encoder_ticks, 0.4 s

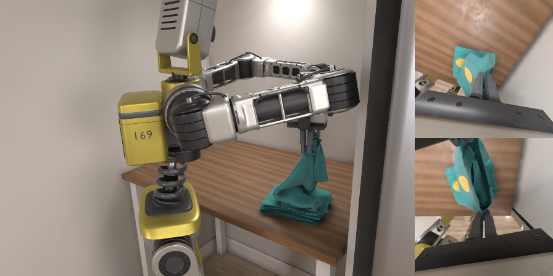R joints 100 9 -98 90 -81 83 -152, 416 31 1049, 1 2 -100, 79 -62 0, 6. L joints 100 31 -100 86 99 -86 -74, 497 136 1056, 0 0 -100, 79 -61 0, 7. Torso joints 483. Base. Camera -19 -893 1424, 13 94 -31, 99 -15 -6
3186,2154,934,3076,1131,2988,316,6,3187,2398,915,3024,3176,1066,1208,7,483,0,0,2048

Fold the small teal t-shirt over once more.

3191,2156,937,3074,1135,2994,314,5,3192,2396,918,3023,3177,1062,1209,7,483,0,0,2048
